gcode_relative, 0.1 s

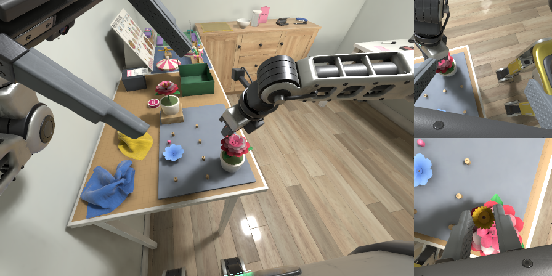R 417 -124 169, 36 20 -91, 47 -88 0, 26. L 268 12 419, -13 -63 -76, -91 38 -17, 110. Base. Camera 117 -12 496, 65 -10 -76, -15 -99 0

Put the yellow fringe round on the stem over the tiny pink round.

T1 G91 G1 X-5.8 Y-4.7 Z-1.6 A0.4 B0.2 C-0.9 S25.9
